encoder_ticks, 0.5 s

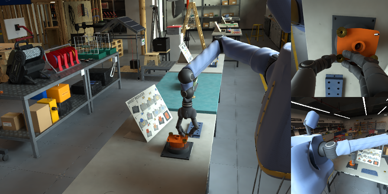R joints 103 60 -118 132 -73 -7 159, 538 -328 102, 1 1 -100, 100 1 1, 14, tips 0 -20 176, 15 17 177, -15 16 177. Torso joints 774. Base. Camera 282 1134 871, 31 -89 -33, -95 -31 -5
3216,2727,706,3548,1221,1970,3857,14,0,-20,176,15,17,177,-15,16,177,774,0,0,2048

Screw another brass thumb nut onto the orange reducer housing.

3214,2728,708,3548,1219,1969,3882,23,0,-24,177,15,21,178,-15,21,177,774,0,0,2048
